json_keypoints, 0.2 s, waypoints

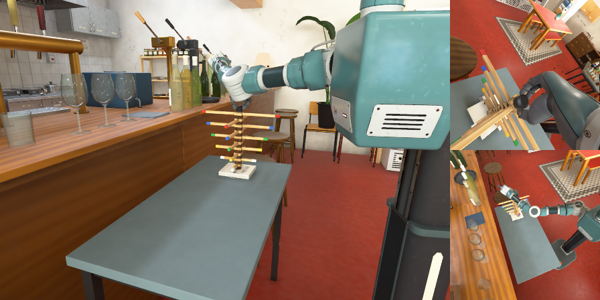R 368 -690 1055, 1 0 -100, -95 -32 -1, 25, tips 13 26 124, 24 67 126, 5 65 125, -10 41 57, -22 42 51. Base. Camera 264 592 1215, 13 -95 -28, -99 -13 1
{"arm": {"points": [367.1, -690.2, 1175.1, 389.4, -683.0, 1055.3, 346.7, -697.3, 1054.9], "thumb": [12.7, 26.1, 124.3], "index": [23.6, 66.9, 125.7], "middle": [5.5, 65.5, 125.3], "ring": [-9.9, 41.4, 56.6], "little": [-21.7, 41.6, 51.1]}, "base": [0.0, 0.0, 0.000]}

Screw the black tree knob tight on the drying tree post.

{"arm": {"points": [367.5, -692.2, 1173.1, 391.4, -688.5, 1053.3, 345.2, -695.8, 1052.9], "thumb": [13.7, 25.1, 124.3], "index": [23.6, 68.9, 125.7], "middle": [5.5, 66.1, 125.0], "ring": [-10.4, 41.0, 57.2], "little": [-21.1, 40.7, 51.6]}, "base": [-0.9, -0.4, 0.000]}
